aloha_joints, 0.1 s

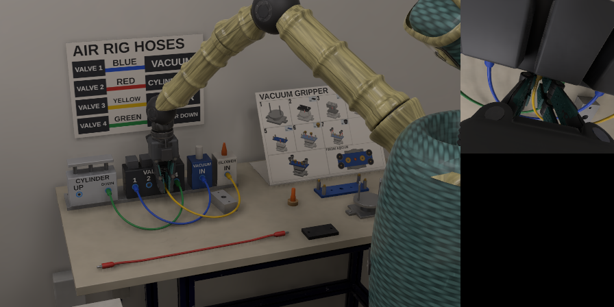R joints 130 22 -12 83 -6 -45 39, 789 -552 912, -1 1 -100, -86 -50 1, 12. Torso joints 631. Camera 244 1122 1745, 19 -90 -39, -98 -21 0
[2.277, 0.388, -0.217, 1.451, -0.106, -0.787, 0.683, 0.11, 0.631]

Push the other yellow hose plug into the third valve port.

[2.281, 0.386, -0.219, 1.456, -0.106, -0.777, 0.684, 0.27, 0.631]
